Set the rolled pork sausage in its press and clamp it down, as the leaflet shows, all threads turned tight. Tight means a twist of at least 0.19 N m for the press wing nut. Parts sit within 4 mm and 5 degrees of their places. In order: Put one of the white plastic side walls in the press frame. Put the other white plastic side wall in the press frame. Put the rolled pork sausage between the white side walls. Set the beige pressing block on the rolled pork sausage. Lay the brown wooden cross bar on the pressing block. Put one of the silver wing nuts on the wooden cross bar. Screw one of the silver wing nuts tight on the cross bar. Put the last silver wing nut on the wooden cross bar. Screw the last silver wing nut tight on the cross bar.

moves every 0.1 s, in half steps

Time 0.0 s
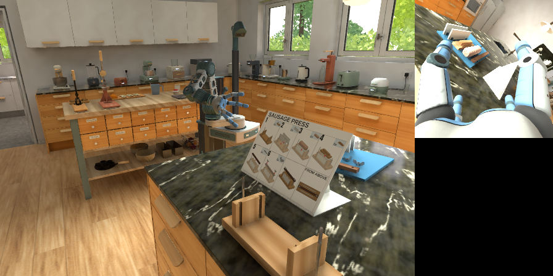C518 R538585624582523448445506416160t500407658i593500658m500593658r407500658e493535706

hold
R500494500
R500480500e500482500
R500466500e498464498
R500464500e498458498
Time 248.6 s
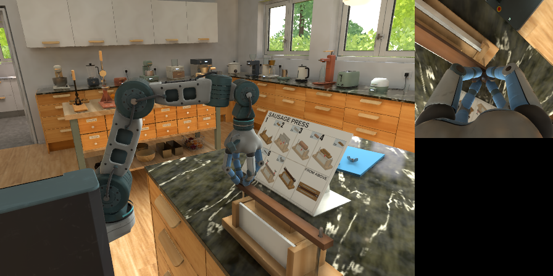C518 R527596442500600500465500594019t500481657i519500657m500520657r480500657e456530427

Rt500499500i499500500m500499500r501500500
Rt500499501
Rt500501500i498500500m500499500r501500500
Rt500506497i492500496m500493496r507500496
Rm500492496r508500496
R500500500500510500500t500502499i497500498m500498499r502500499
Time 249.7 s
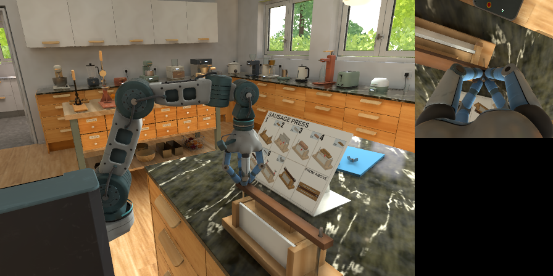C518 R527596442500600500500500600015t500483656i517500656m500517656r483500656e456530428

R500500500500548502500
R500498500500548502500i493500497m500494497r506500497
R500498500500548500500m500493497r507500497
R498500500500548500500t500504498i492500496r508500496
R498500500500548500500t500505498i491500496m500491496r509500496
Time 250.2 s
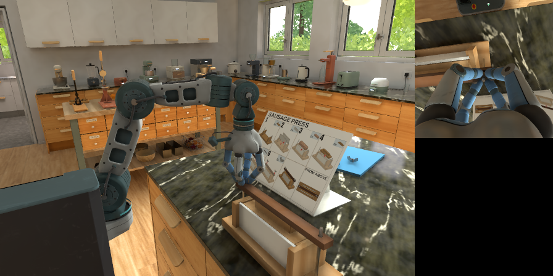C518 R527596442500600500542500591014t500483656i517500656m500516656r483500656e456530429

R500498500500548500500
R500498500500542500500i490500495
R500500500500530500500
R500500500500488500500i491500496
Rm500492496
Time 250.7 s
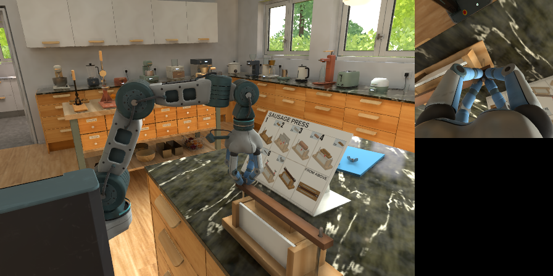C518 R527596442500600500561500579014t500484656i517500656m500516656r482500657e456531429

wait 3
Rt500502499i495500498m500495498r505500498
Rt500501500i499500500m500499500r501500500
Rt500498500i502500500m500502500r498500500
Rt500496500i504500500m500504500r496500500
Rt500491500i509500500m500509500r491500500
Rt500491500i511500500m500509500r490500500
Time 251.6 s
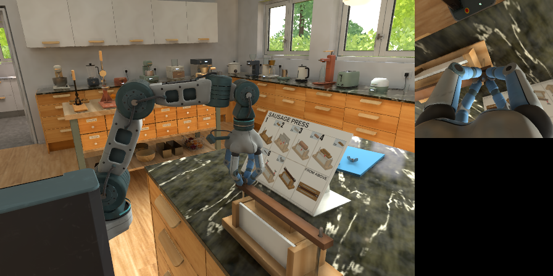C518 R527596442500600500558500581023t500479656i521500657m500521657r478500657e456531429

Rt500494501m500507501
Ri503500501r496500501
R500500500500494500500r499500501
R498500500500478500500
R498500500500474500500r501500500
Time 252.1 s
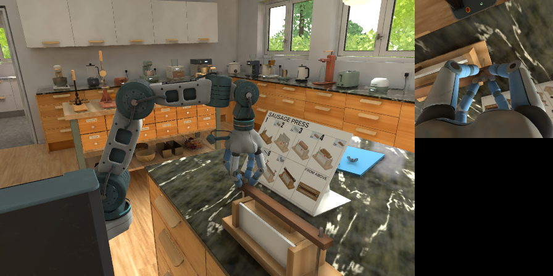C518 R527596442500600500553500585036t500472657i528500658m500527657r472500657e456530429

R500500500500484500500
R500500500
hold
Rt500505500i494500500m500495500r505500500
hold
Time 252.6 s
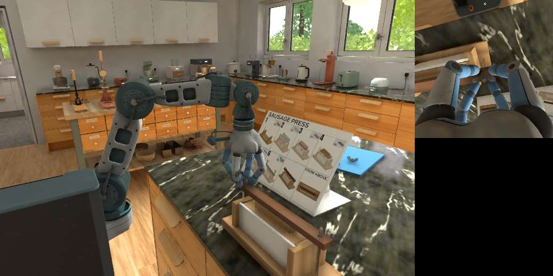C518 R527596442500600500546500589031t500475657i525500658m500525658r474500657e456530429

Rt500505500i494500500m500495500
Rt500505500i499500499m500495500r505500500
Ri500500499m500499500r505500500
Rt500502499i494500498m500497499r503500499
Rt500506497i486500495m500490495r509500496
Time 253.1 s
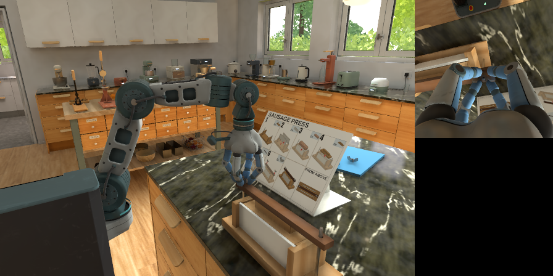C518 R527596442500600500546500589020t500481657i521500657m500520657r481500657e456530429

Rt500506497i485500495m500488495r510500495
Rt500506497i489500495m500490495r510500495
Ri491500496
Rm500491496
hold
Rr510500495
Rt500505498i491500496m500490495
hold
Rt500506497i490500495m500489494r511500494
R500500500500508500500
R500500500500520500500i489500494
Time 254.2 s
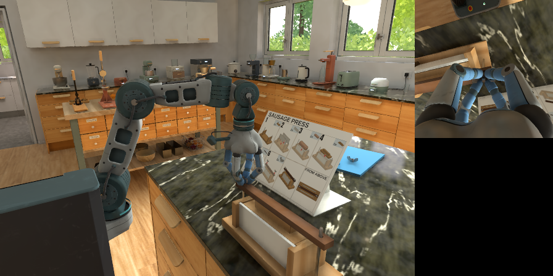C518 R527596442500600500550500587014t500484656i516500656m500517655r483500656e456530429

R500498500500526500500t500507497i488500494m499488494r512500494
R500498500500526500500i487500493m499487493r513500493
R500498500500526500500t500508496i486500493m499486493r514500493
R500498500500528500500m499486493
R500500500500494500500m499486493
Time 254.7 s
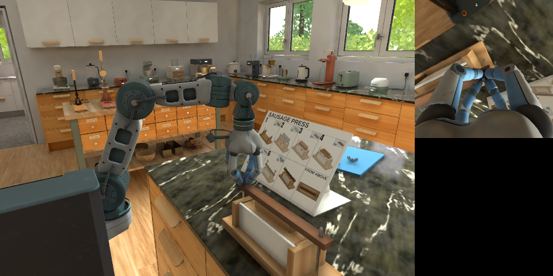C518 R527596442500600500566500575013t500484655i516500656m500516655r482500656e456531429

Ri485500492m499487493r515500492
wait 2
Rm499486493
Rt500505497i490500495m499491495r510500495
Rt500501499i498500499m500498499r502500499
Rt500498500i502500500m500502500r498500500
Rt500497500i504500500m500503500r496500500
Rt500495500i507500500m500505500r494500500
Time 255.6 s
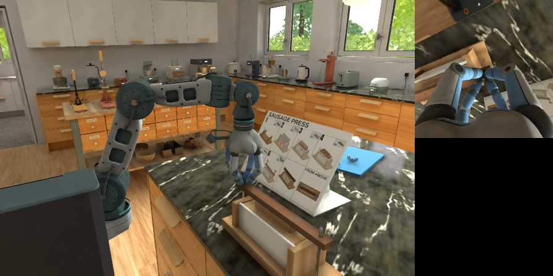C518 R527596442500600500560500580017t500482655i517500656m500518656r481500656e456531429

Rt500493501i509500501m500507501r492500501
Ri509500501r492500501
Rt500496501i505500501m500504501r495500501
Rt500498501i501500501r497500501
hold
Rm500501501r500500501
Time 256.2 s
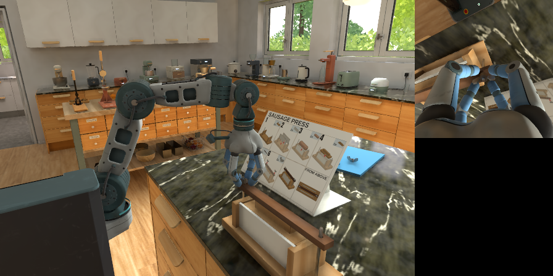C518 R527596442500600500561500579033t500474657i526500658m500526657r472500657e456531429

hold
hold
R500488500
R498474502r501500500
R496456510500498498500
R489448522500494496500t500497500i503500500m500503500r499500500
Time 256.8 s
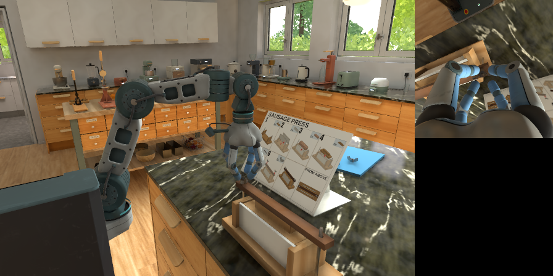C518 R527589443501600500560499580033t500474657i526500658m500526658r473500658e456530429

R474454549502484490500
R457470572505476484500i502500500
R438482581507474480500
R428492579507472478500
R425498573509472476500
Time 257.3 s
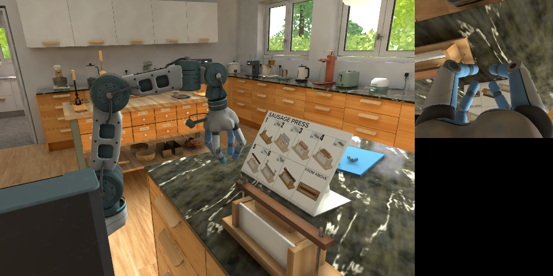C518 R513584462516598507540487591039t500471657i529500658m500529658r472500658e438526433

R421502566509472474500
R417504562511472474500
R413506560511472476500
R409508560511472478500
R407510560509472480500
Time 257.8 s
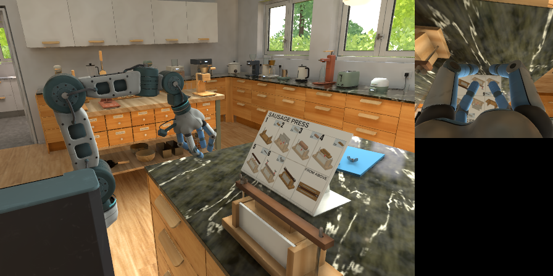C518 R492585479534591523512472595039t500471657i529500658m500529658r472500658e410525429

R403510558507472486500
R403512556504470492500
R403514554502470496500
R403514554502470498500
R403514554500470500500
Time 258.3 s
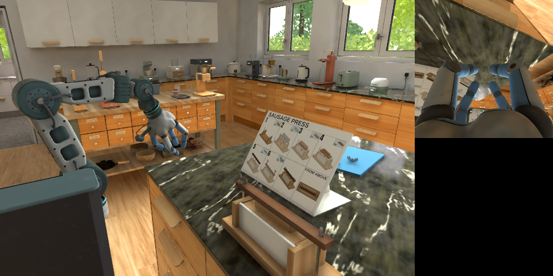C518 R466589494532588534484469594039t500471657i529500658m500529658r472500658e394527422

R404514550500470502500
R402516550500468502500
R400516547500468502500
R400516545500470500500
R400518545500470500500
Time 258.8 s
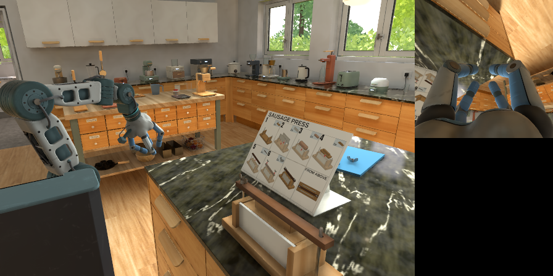C518 R440593507521589541459470586039t500471657i529500658m500529658r472500658e390528418

R400518543502470500500
R400518543502470500500
R398518541502470500500
R398518539502470500500
R398516537502470500500
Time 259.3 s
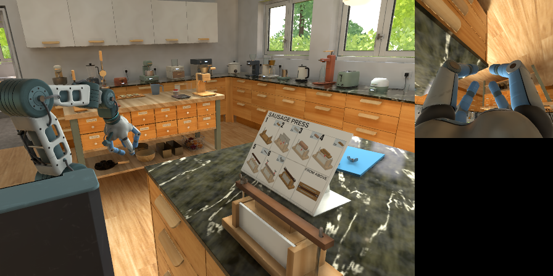C518 R413598518510588546437469572039t500471657i529500658m500529658r472500658e389527419

R398516537502470500500
R396518537502470500500
R396518535502470498500
R396518533502470498500
R394518531504470498500
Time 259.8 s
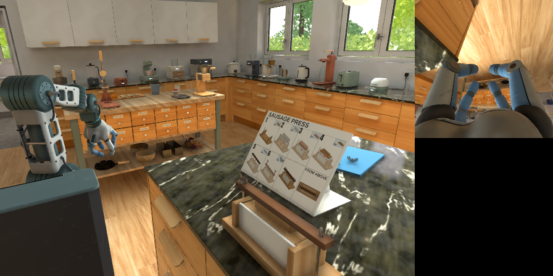C518 R386603528498587548420470552039t500471657i529500658m500529658r472500658e388525426

R394518531504470498500
R395518529504470498500
R395518527504470498500
R395518525504470498500
R393516523504470498500
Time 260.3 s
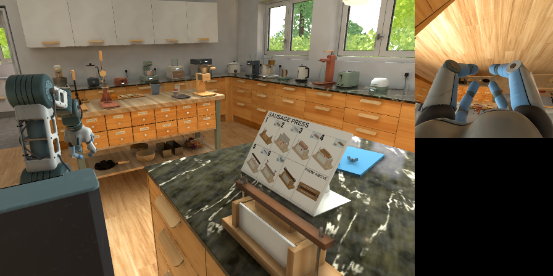C518 R358607536487586549408471528039t500471657i529500658m500529658r472500658e382525437

R391516521506472498500
R391516517506472496500
R391516515506472496500
R393516513506472496500
R397514509506472498500
